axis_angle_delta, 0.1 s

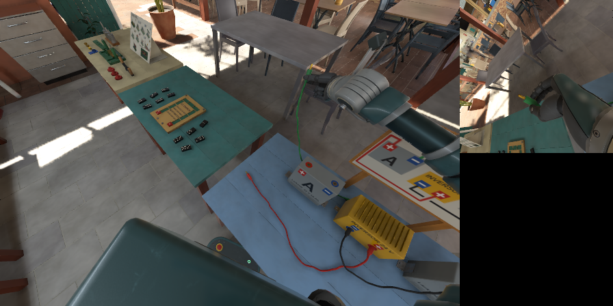R 694 -41 1221, 53 80 -28, 67 -60 -44, 8, tips 15 35 124, 23 59 125, 6 57 125, -10 43 56, -22 42 51. Base. Head 22 57. Camera 120 23 1522, 51 21 -84, 38 -93 0

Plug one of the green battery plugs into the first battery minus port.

position: 0.1 0.4 6.5; rotation: 0.94 -0.15 -0.30 5.0; gripper: 0.0; thumb: 0.2 2.3 -0.9; index: -0.1 -1.1 -0.4; middle: 0.0 -1.1 -0.5; ring: 0.0 0.0 0.0; little: 0.0 0.0 0.0
